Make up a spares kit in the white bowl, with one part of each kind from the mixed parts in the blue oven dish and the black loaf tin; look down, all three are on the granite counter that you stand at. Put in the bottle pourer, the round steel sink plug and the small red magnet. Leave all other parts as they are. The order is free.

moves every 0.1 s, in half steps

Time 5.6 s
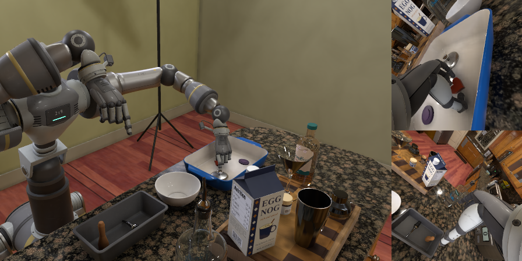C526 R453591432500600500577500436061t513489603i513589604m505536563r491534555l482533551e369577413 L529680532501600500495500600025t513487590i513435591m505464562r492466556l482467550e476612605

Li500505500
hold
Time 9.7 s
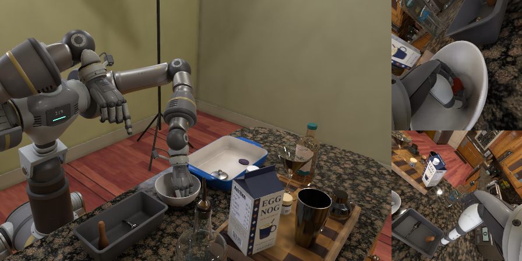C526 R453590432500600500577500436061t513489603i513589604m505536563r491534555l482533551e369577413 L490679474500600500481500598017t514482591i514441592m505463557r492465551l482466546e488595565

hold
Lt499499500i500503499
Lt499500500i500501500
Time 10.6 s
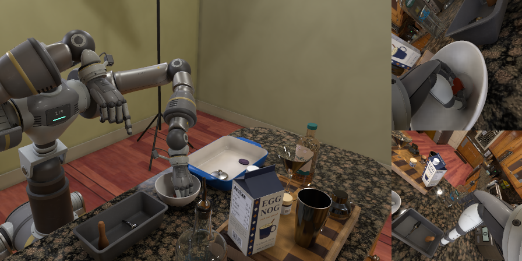C526 R453590432500600500577500436061t513489603i513589604m505536563r491534555l482533551e369577413 L490679474500600500480500598020t513484591i514440592m505463557r492465551l482466546e488595565

Li499496500
Lt500504500i499496500
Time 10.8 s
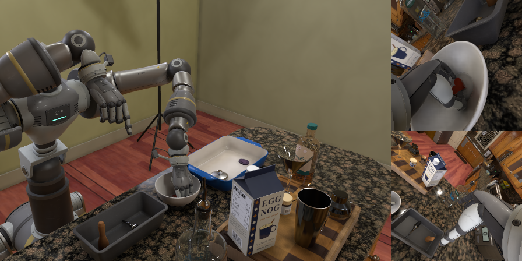C526 R453590432500600500577500436061t513489603i513589604m505536563r491534555l482533551e369577413 L490679474500600500480500598021t513485591i514439591m505463557r492465551l482466546e488595565

L500500502i499496500
L500482502i499496500
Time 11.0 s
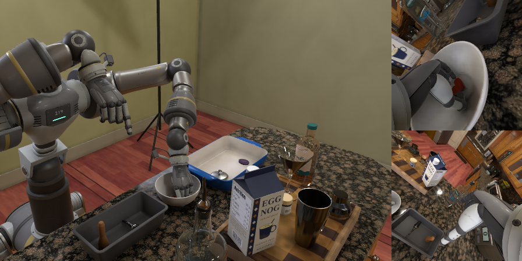C526 R453591432500600500577500436061t513489603i513589604m505536563r491534555l482533551e369577413 L490678475500600500481500598023t513486591i514438591m505463557r492465551l482466546e488595565

L500460500e495482513
L500436500500498500500t500499499m500500502r500500501l500500501
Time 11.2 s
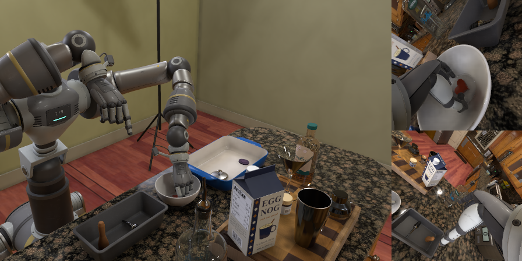C526 R453591432500600500577500436060t513489603i513589604m505536563r491534555l482533551e369577413 L491674475500600500480500598026t513488591i513435591m505463557r492465551l482466546e488593566

L503424503500496500500t500498499i500501500m500500503r500500502
L521424518500494500500t500497500m500500504l500500501
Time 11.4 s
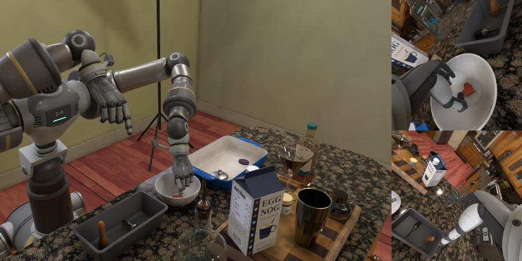C526 R453590432500600500577500436060t513489603i513589604m505536563r491534555l482533551e370577413 L491666475500600500479500598025t514487590i513435591m505464559r492465552l482466547e486589569

L540438538500494500500t501498500r500500502l500500501
L560466556500494500500t500499500m500500502l500500501
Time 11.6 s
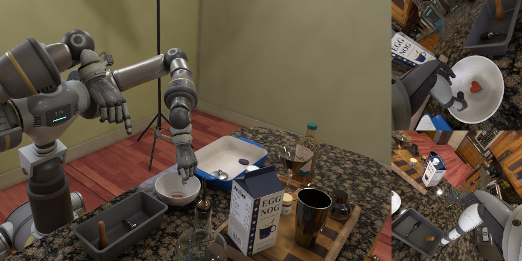C526 R453590432500600500577500436061t513489603i513589604m505536563r491534555l482533551e370577413 L495659479500600500477500597023t514485590i513436591m505464561r492465553l482466547e485587574

L573490565500494500500r500500502l500500501
L575500569500494500500l500500501
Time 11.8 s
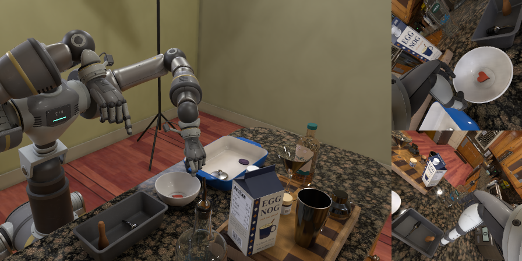C526 R453590432500600500577500436060t513489603i513589604m505536563r491534555l482533551e370577413 L503658486500600500474500597023t514485590i513436591m505464562r492466554l482466548e484589581

L575500569500494500500l500500501
L573500569500494500500r500501501
